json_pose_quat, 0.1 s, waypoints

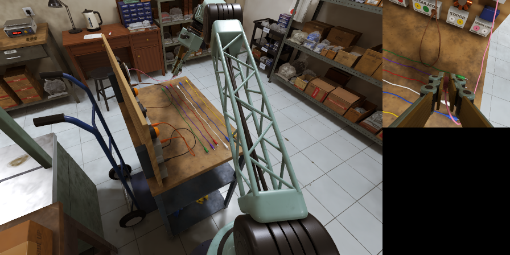R 1025 -214 1006, -4 54 -84, 98 20 9, 10. Camera 51 173 1585, 61 -31 -73, -46 -89 0
{"arm": {"position": [1.025, -0.214, 1.006], "rotation": [0.192, -0.598, -0.749, -0.211], "gripper": 0.010}}

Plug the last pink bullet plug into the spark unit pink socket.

{"arm": {"position": [1.075, -0.126, 0.976], "rotation": [0.230, -0.622, -0.683, -0.306], "gripper": 0.000}}
